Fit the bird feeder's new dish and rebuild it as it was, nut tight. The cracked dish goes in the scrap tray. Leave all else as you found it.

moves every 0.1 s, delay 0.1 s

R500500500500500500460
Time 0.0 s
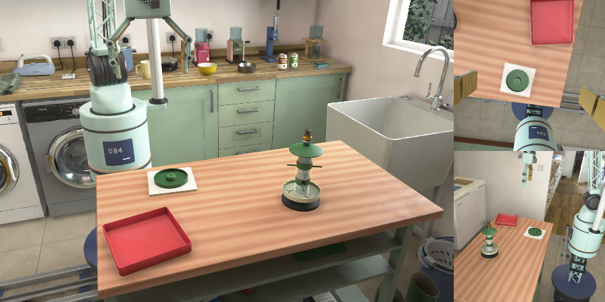C526 R447566510500600500405500467176e391432602

R509500500500500500460
R522501501500501500460
R538503501500501500460
R550504501500501500460
R557504501500502500460
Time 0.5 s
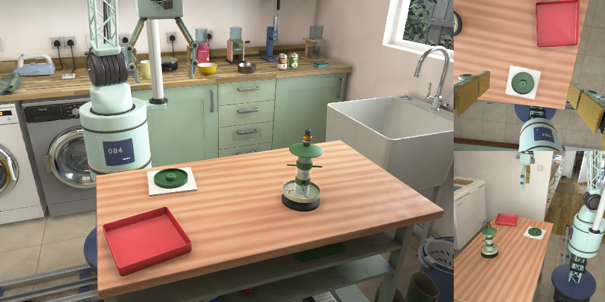C526 R460567511499600500405499469127e398434598

R559504501500502499460
R558504501500502498460
R557505500500502498460
R558505500500502498460
R559505501500502498473
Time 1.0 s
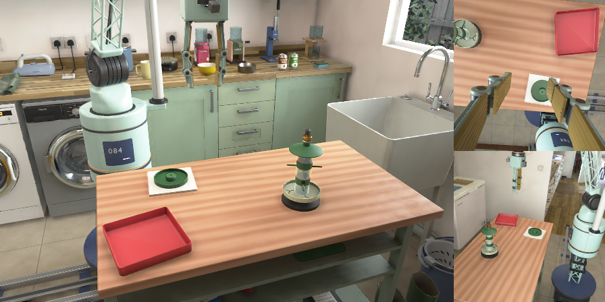C526 R490569511498600500404498473055e415440589

R558505501500502498500
R558506501500502497500
R558507500500503497500
R557507501500503498500
R558508501500503498500
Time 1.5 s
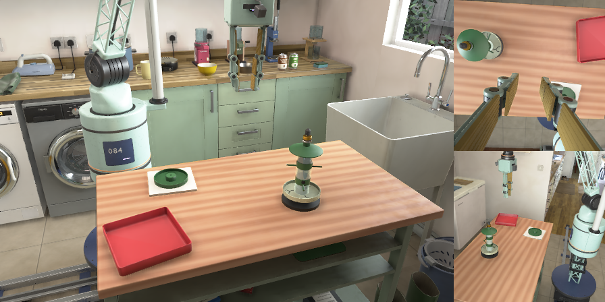C526 R520572513498600500403498477043e435449582

R558509501500503498500
R557510500500504498500
R557512500499505498500
R556518500499505497500
R553524501
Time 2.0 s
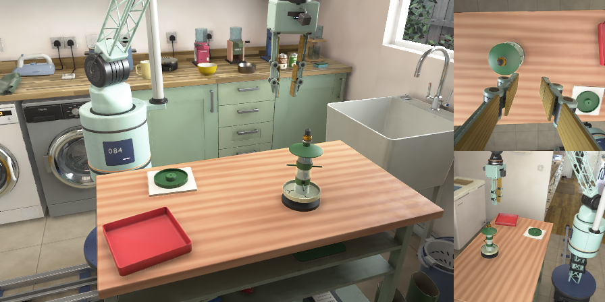C526 R549578514498600500401498485043e456463577

R544533500500503498500
R534542499500503498500
R521542499499503498500
R509534499499502497500
R502520500
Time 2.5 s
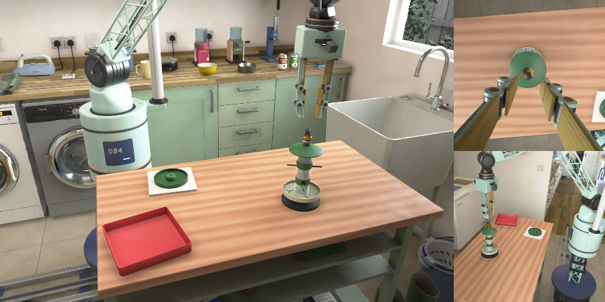C526 R565596514498600500401498489043e470475573

R498508499
R499501499
hold
hold
hold
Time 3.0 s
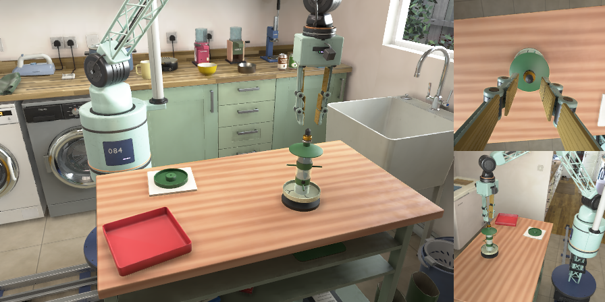C526 R564598514500600500401500489043e470475573

R500511500
R500521500
R500525500
R500518500
R500509501
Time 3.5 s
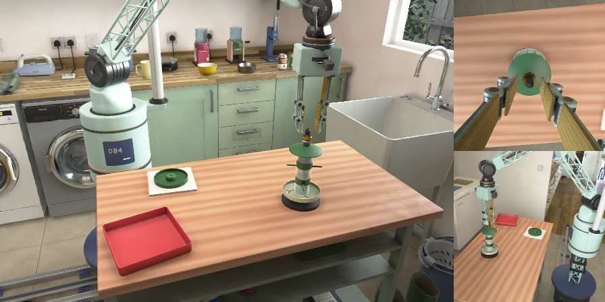C526 R564606514500600500401500489043e472477571

hold
hold
R500499500500500500460
R500500499500500500460
R500500500500500500460
R500500500
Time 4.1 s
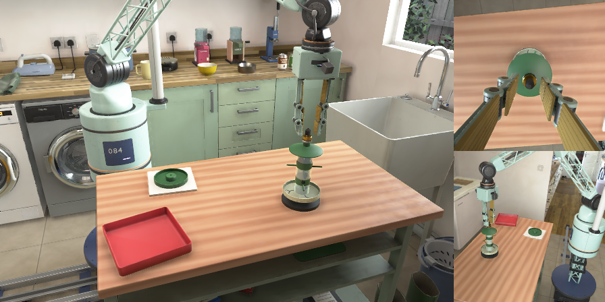C526 R564607514500600500401500489043e472477571

hold
hold
hold
R500500500500500500463
hold
hold
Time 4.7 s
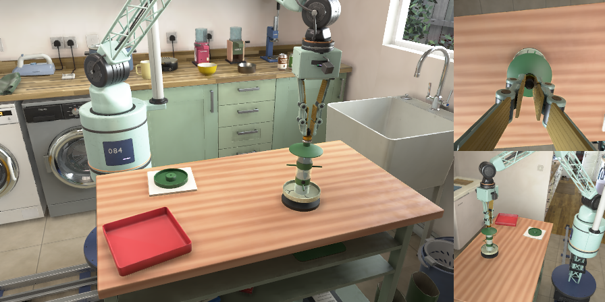C526 R564607514500600500401500489015e472477571

hold
hold
R500492500
R500484500
R500476501500503500500
R500478502500507500500
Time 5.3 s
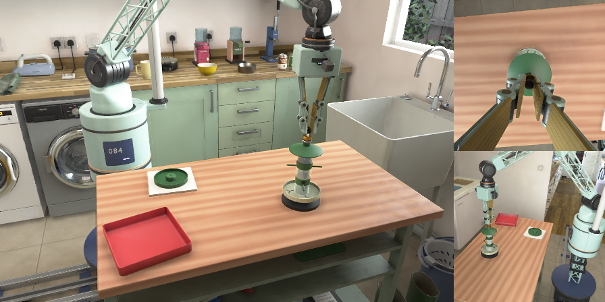C526 R564603514500600500401500490015e470475572

R498483509500512500500
R496490517500516500500
R493505527500518500500
R492518534501518501500
R491530539501516501500
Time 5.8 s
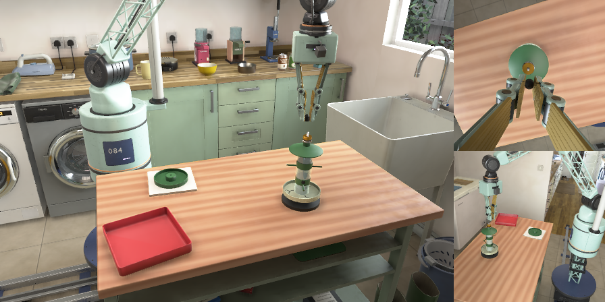C526 R562599522501600499401501515015e467470578

R491535540501514501500
R491538539501513500500
R491539537501513500500
R491542534501513500500
R492543532501513500500
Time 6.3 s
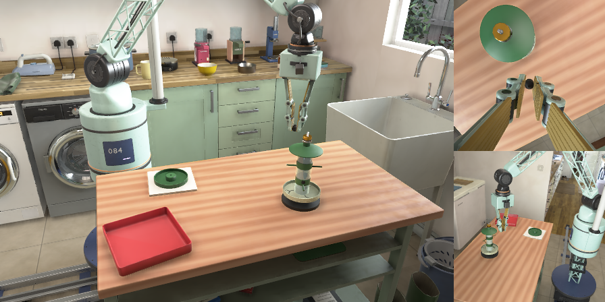C526 R558618542500600499408500540015e470469586

R493546530501514500500
R494547527501515500500
R494550523501516500500
R495551520500516500500
R496552515500516499500
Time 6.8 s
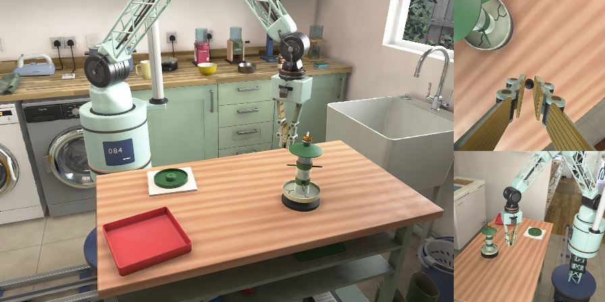C526 R554643556499600500422500563015e479476588

R498552512500515499500
R498545506501513499500
R499536503500510499500
R499525501500506499500
R499518501
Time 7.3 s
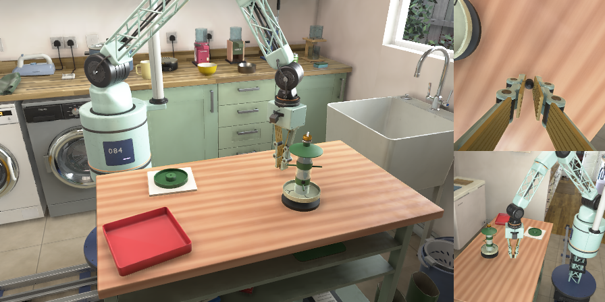C526 R553666560499600500439500579015e489487586

R500509500
R500503500
hold
hold
R500500499500500500521
hold
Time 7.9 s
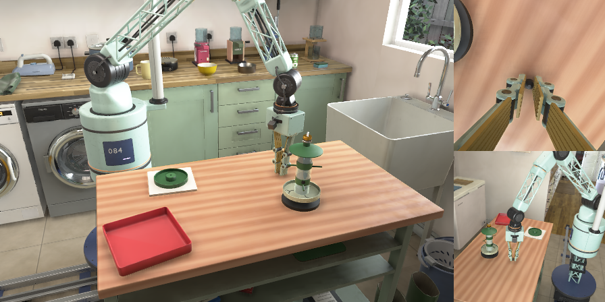C526 R553669560500600500439500579015e490488585

hold
hold
hold
hold
hold
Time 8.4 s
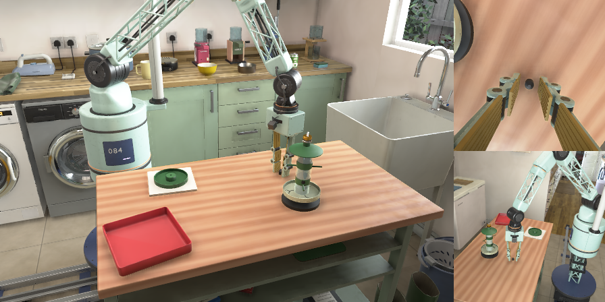C526 R553669560500600500439500579036e490488585

hold
R500485500500502500500
R500470499500505500500
R501452496500510500500
R502447492500514501500
R503443488501515501500
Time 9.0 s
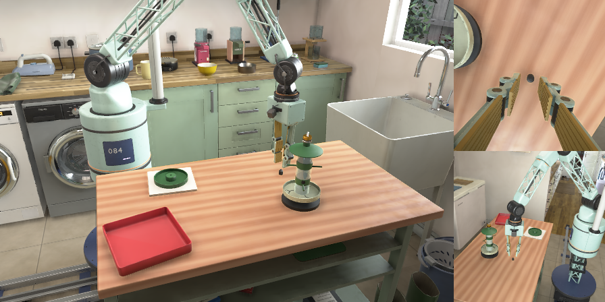C526 R554653558501600500450501587036e482479588

R504443484501515501517
R505445479500514501500
R506446476500514501500
R507447472500514501500
R507450469500513501500
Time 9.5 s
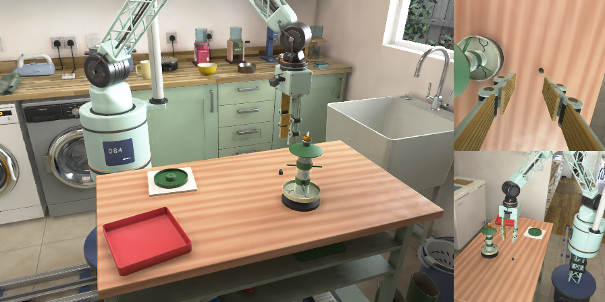C526 R556624548500600500473500596053e470469587

R508452467500513500500
R508452465500513500500
R509455462500513500500
R510458460500514501500
R510467460499517501500
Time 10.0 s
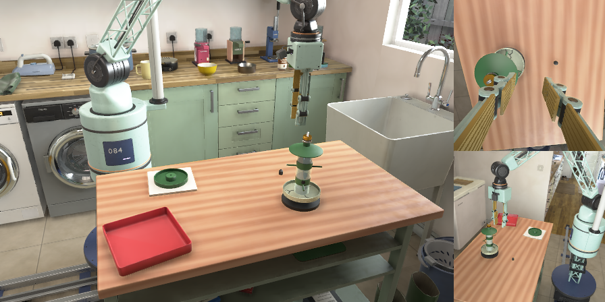C526 R560600530500600501497499600053e466468581

R510479461499519500500
R508498467499520500500
R506515474499520500500
R504532484499519500500
R502538491499515500500
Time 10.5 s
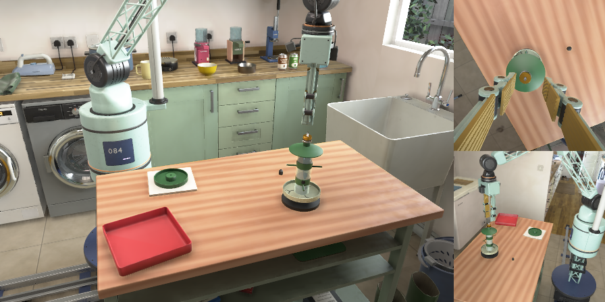C526 R564600515499600501531499595053e470475572

R501533497499509499500
R501523499499504499500
R499511500
hold
R500500500
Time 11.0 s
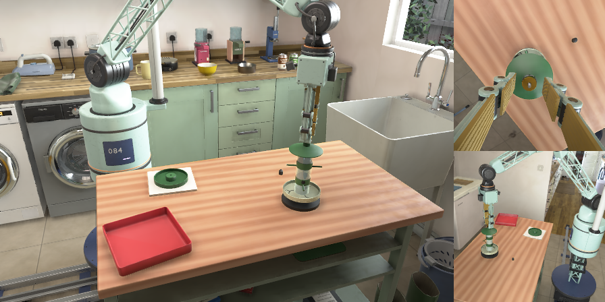C526 R564611514500600500539500592053e473479570

R500499501500500500460
R501500500500500500460
R501501500500500500460
R500500500
R500500500500500500460
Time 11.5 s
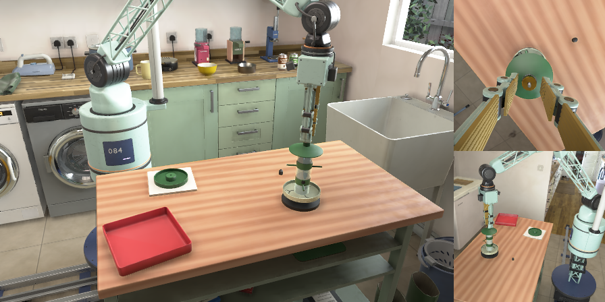C526 R565611514500600500539500592030e473479570

R500500500500500500469
hold
hold
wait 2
R500500500500482500500
R500500500500465500500
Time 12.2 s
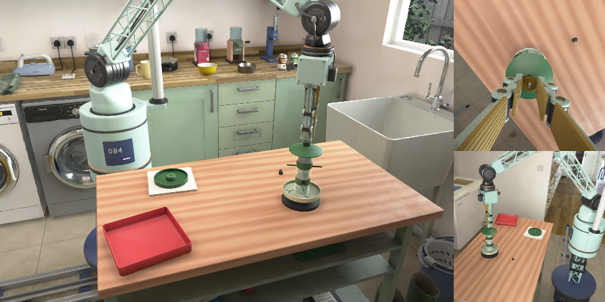C526 R565611514500600500531500595025e473479570

R500500500500456500500
R500500500500456500500
R500500500500456500500
R500500500500456500500
R500500500500456500500
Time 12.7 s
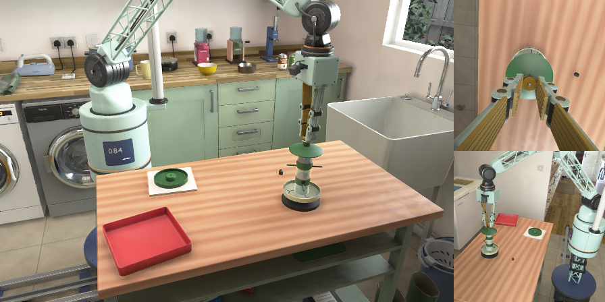C526 R565611514500600500455500589025e473479571

R500499500500457500500
R500500500500457500500
R500500500500456500500
R500500500500456500500
R500499499500457500500
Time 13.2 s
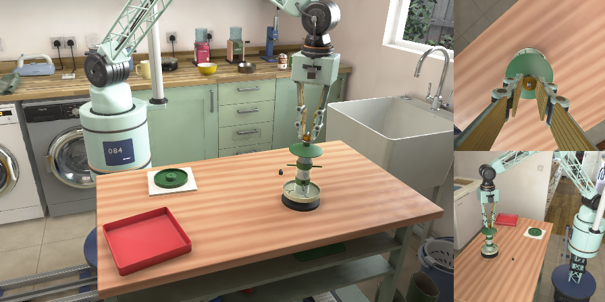C526 R564611514500600500405500531025e473479571

R500500499500457500500
R500500500500457500500
R500500500500456500500
R500499500500456500500
R500500500500456500500
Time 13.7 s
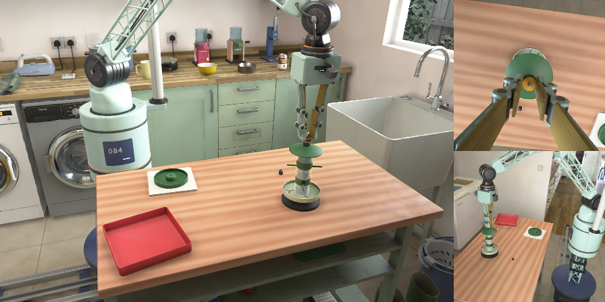C526 R564611514500600500411500455025e473478571

R500500500500457500500
R501500500500457500500
R501499500500456500500
R501499500500456500500
R500500500500457500500
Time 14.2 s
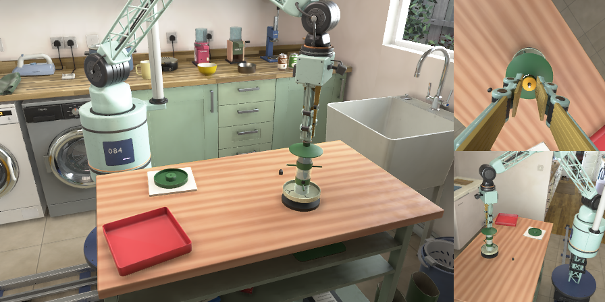C526 R564611514500600500469500405025e473478571

R500500500500457500500
R501499500500456500500
R501499500500456500500
R501500500500457500500
R501500500500457500500
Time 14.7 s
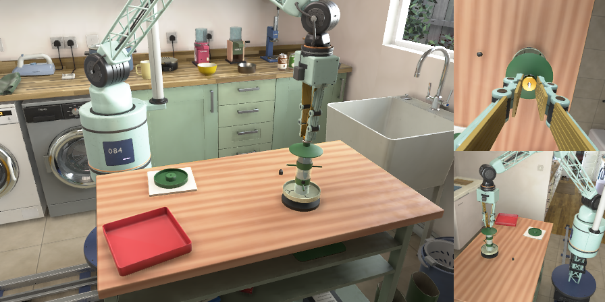C526 R564611514500600500545500411025e473478571

R501499500500456500500
R500499500500456500500
R500500500500456500500
R501500500500457500500
R501500500500457500500
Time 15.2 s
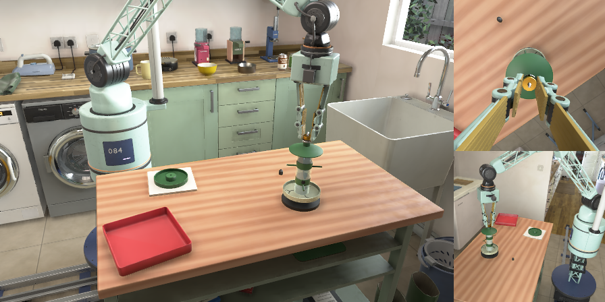C526 R564611514500600500595500469025e473478571

R501500500500457500500
R500500500500456500500
R500500500500456500500
R500500500500456500500
R500500500500457500500
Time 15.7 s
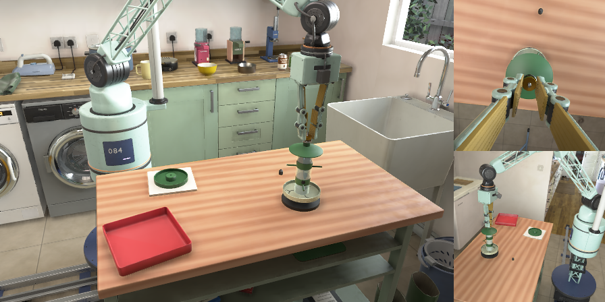C526 R564611514500600500589500545025e473478571

R500500500500460500512
R500500500500474500500
hold
hold
R500500500500500500500
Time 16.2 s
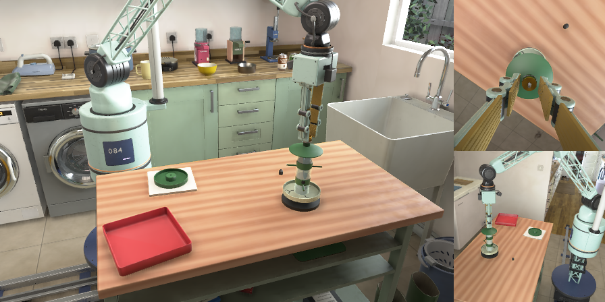C526 R564611514500600500565500576037e473478571

hold
hold
hold
R500500500500518500500
R500500500500535500500
R500500500500544500500
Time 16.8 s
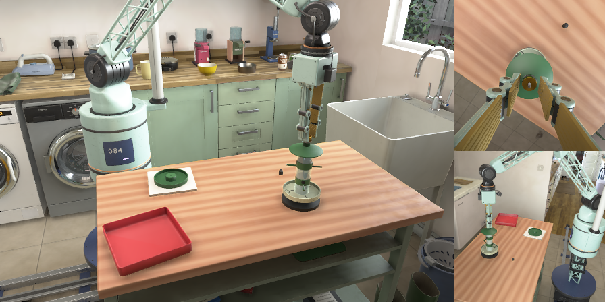C526 R564611514500600500576500564037e473478571

R500499500500544500500
R500500500500544500500
R500500500500544500500
R500500500500543500500
R500500500500543500500
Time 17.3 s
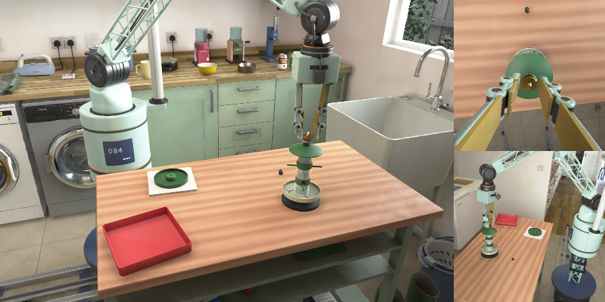C526 R564611514500600500600500491037e472478571

R500500500500544500500
R501500500500544500500
R500500500500543500500
R500500501500543500500
R500500500500544500500
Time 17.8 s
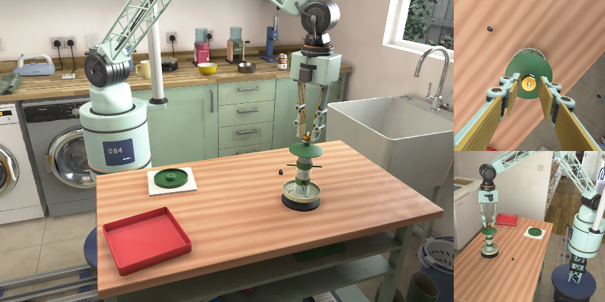C526 R564611514500600500564500423037e473478571

R500500500500544500500
R500500500501543500500
R500500500501543500500
R500500500500544500500
R500500500500544500500
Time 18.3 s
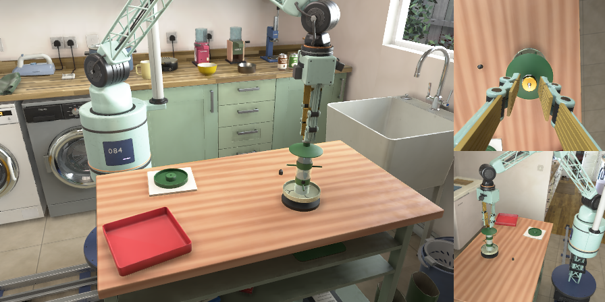C526 R564611514500600500491500400037e473478571

R500500500500543500500
R500500500500543500500
R500500500500544500500
R500500500500544500500
R500500500500543500500
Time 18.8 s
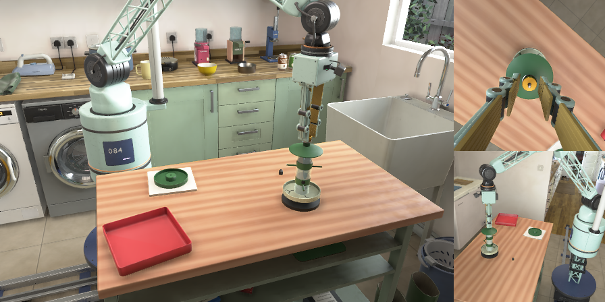C526 R564611514500600500423500436037e473478571

R500500500500543500500
R500500500500543500500
R500500500500544500500
R500500500500544500500
R500500500500544500500
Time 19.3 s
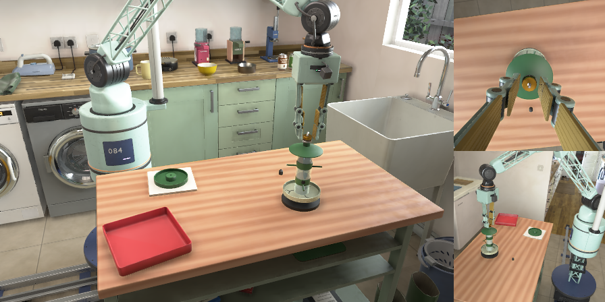C526 R564611514500600500400500509037e473478571

R500500500500543500500
R500500500500543500500
R500500500500543500500
R500500500500544500500
R500500500500544500500
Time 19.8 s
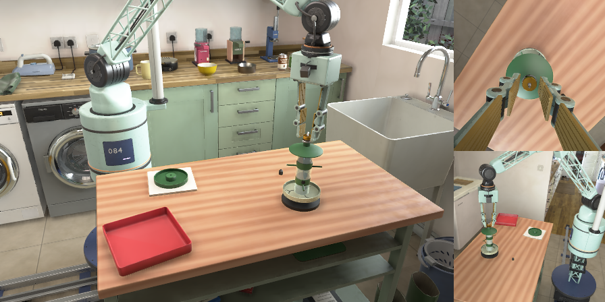C526 R564611514500600500436500577037e473478571

R500500500500543500500
R500500500500543500500
R500500500500543500500
R500500501500544500500
R500500500500541500500
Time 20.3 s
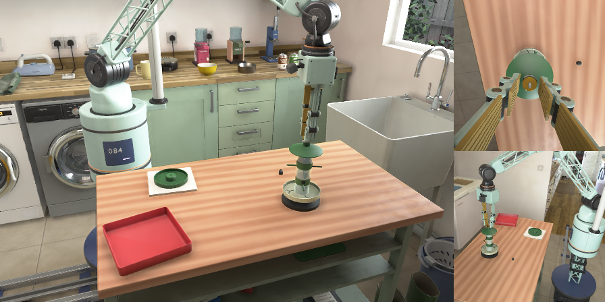C526 R564611514500600500509500600037e473479571

R500500500500526500500
hold
hold
R500500500500500500463
hold
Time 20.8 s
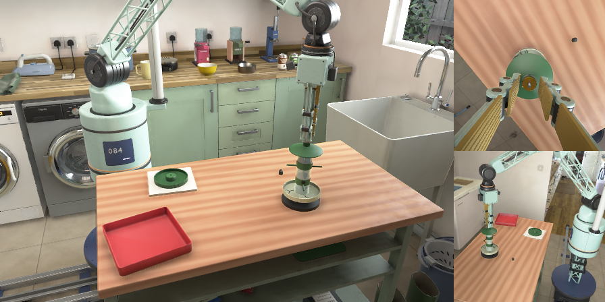C526 R564611514500600500540500592037e473478571

hold
hold
hold
hold
R500500500500482500500
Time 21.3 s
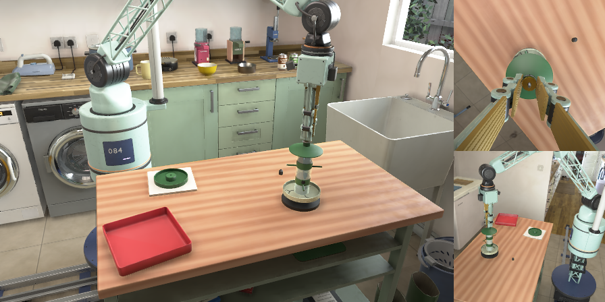C526 R564611514500600500540500592026e473478571

R500500500500465500500
R500500500500456500500
R500500500500456500500
R500500500500456500500
R500500500500457500500
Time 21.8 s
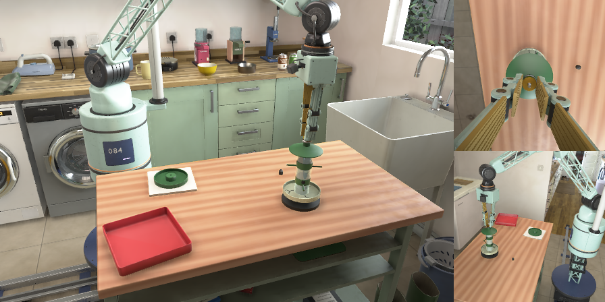C526 R564611514500600500470500595026e473478571

R500500500500457500500
R500500500500456500500
R500500500500456500500
R500500500500456500500
R500500500500457500500
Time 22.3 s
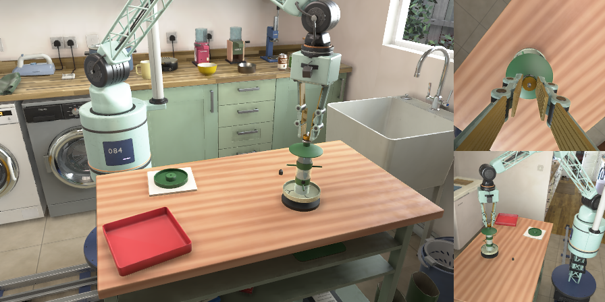C526 R564610514500600500411500546026e473478571

R500500500500456500500
R500500500500456500500
R500500500500457500500
R500500500500457500500
R500500500500456500500
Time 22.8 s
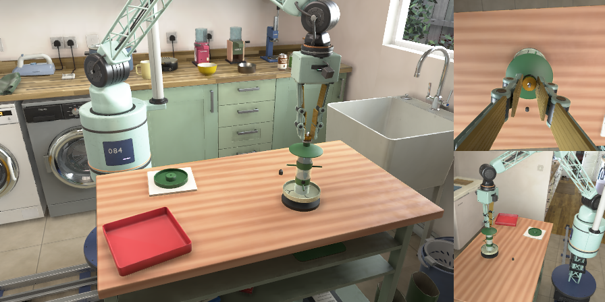C526 R564610514500600500405500470026e473478571

R500500500500456500500
R500500500500456500500
R500500500500457500500
R500500500500457500500
R500500500500456500500
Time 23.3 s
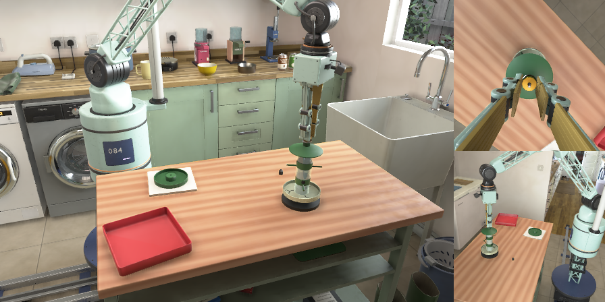C526 R564610514500600500454500411026e472478571

R500500500500456500500
R500500500500456500500
R500500500500457500500
R500500500500457500500
R500500500500456500500
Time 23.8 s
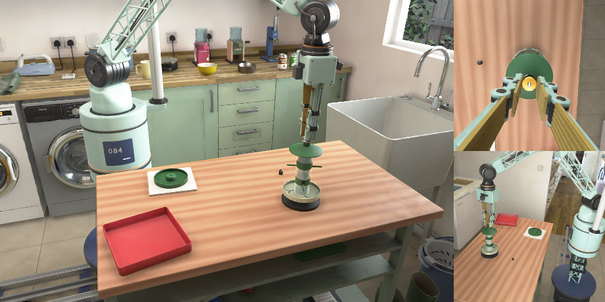C526 R564610514500600500530500405026e472478571

R500500500500456500500
R500500500500457500500
R500500500500457500500
R500500500500456500500
R500500500500456500500
